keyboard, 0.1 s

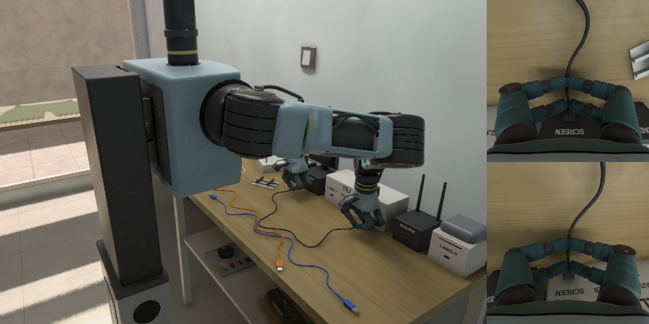R 333 579 918, 4 99 11, -50 -7 86, 0, tips 19 -5 110, 19 7 110, -19 7 109, -19 -7 109. L 180 581 1172, 8 100 2, -45 1 89, 0, tips 19 5 110, 19 -8 110, -19 -8 109, -19 8 109. Base. Camera 602, -1 37 93, 100 2 0

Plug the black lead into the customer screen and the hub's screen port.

R> d2 w1 L> d2 w1
